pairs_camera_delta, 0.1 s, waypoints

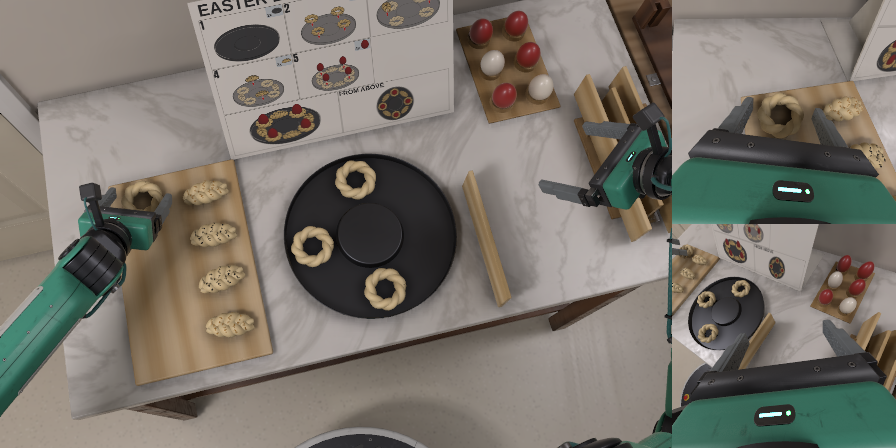R 349 -99 1020, -57 -22 79, 63 -74 24, 110. L -339 -44 1181, 10 -52 85, 99 11 -5, 88. Base. Camera 1149, -1 -32 -95

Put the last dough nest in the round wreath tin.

R: position x=+0 y=+1 z=-1 rotation rx=+0.2 ry=-0.2 rz=+0.2 | L: position x=-1 y=+2 z=+13 rotation rx=+0.1 ry=+0.0 rz=+0.4 | base forward=+0 left=+0 turn_left=+0.0
